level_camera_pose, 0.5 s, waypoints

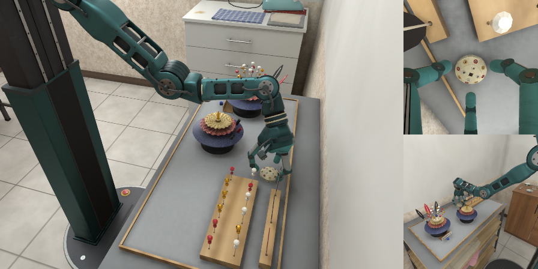R 198 628 617, 0 100 0, -42 0 91, 66, tips 0 -41 152, 36 21 153, -36 21 152. Base. Camera 675, -1 63 78, 100 1 0
R549657404500600500458500591066t500500500i500500500m500500500 B500500500

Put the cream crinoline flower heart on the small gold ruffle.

R549663404500600500459500591065m500500501
